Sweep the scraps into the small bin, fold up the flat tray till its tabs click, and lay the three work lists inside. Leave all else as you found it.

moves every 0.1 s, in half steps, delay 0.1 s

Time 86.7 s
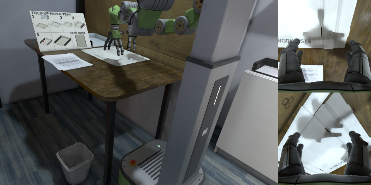C526 R495586625500600500504500400126t518426647i518574647m482574647r482426646e543534566 L464586582500600500574500433126t518574647i518426647m482426647r482574647e491515509

hold
hold
hold
hold
hold
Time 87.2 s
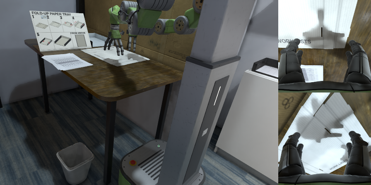C526 R495587626500600500504500400126t518426647i518574647m482574647r482426646e543534566 L464587583500600500574500433126t518574647i518426647m482426647r482574647e491515510

R500510494e498498501 L500510494e497516503
R502526496e500498500 L500526497e497532503
R502542496e500496500 L502544496e498548501
R502552493e500494500 L502552496e498554501
R501550492e500494497 L503554495e498548501
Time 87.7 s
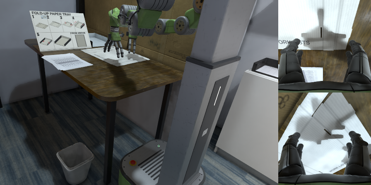C526 R495592625500600500504500400126t518426647i518574647m482574647r482426646e544534565 L464592582500600500574500433126t518574647i518426647m482426647r482574647e491521510

R502546493e499494498 L500548494e498534501
R502536496 L502538496
R502526496 L500528494
R502514490 L501514492501502502500
R504508478500504500500 L497508481500506500500
